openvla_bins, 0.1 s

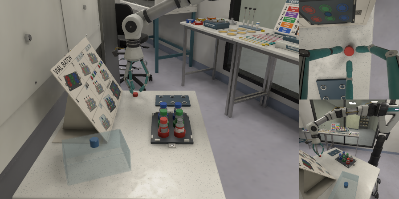R -66 -47 1223, 1 90 45, 57 -37 73, 34, tips 0 -23 199, 20 12 199, -20 12 199. Base. Camera 536, -1 -89 -45

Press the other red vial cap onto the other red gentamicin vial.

128 130 129 128 128 128 51 128 128 128 128 128 128 128 128 128 128 128 128
